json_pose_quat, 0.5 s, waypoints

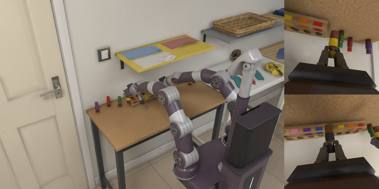R 608 -23 109, 76 15 -63, -18 98 1, 23. L 652 182 108, 76 0 -64, 0 100 0, 23. Base. Camera -606 872 1027, 71 -45 -54, -55 -84 -2
{"right": {"position": [0.608, -0.023, 0.109], "rotation": [0.425, -0.080, 0.900, 0.045], "gripper": 0.023}, "left": {"position": [0.652, 0.182, 0.108], "rotation": [0.422, 0.002, 0.907, 0.000], "gripper": 0.023}, "base": [0.000, 0.000, 0.000]}

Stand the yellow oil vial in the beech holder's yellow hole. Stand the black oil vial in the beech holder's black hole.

{"right": {"position": [0.674, -0.163, 0.110], "rotation": [0.428, -0.017, 0.903, 0.011], "gripper": 0.020}, "left": {"position": [0.678, 0.065, 0.108], "rotation": [0.422, 0.002, 0.907, -0.002], "gripper": 0.019}}
